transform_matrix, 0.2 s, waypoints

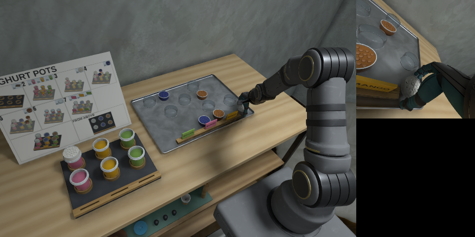R 502 -203 24, 0 0 -100, 89 -45 0, 68, tips 13 -1 104, 18 80 105, 3 79 105. Base. Camera 6 435 738, 58 -36 -73, -48 -88 5
matrix: 0.453 0.892 -0.003 0.502 0.892 -0.453 -0.002 -0.203 -0.003 -0.002 -1.000 0.024; gripper: 0.068; thumb: 0.013 -0.001 0.104; index: 0.018 0.080 0.105; middle: 0.003 0.079 0.105
base: 0.000 0.000 0.000

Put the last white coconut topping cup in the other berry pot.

matrix: 0.452 0.892 0.003 0.502 0.892 -0.452 0.005 -0.203 0.006 0.001 -1.000 0.024; gripper: 0.046; thumb: 0.013 0.012 0.104; index: 0.018 0.067 0.105; middle: 0.003 0.067 0.105
base: -0.001 0.001 0.000
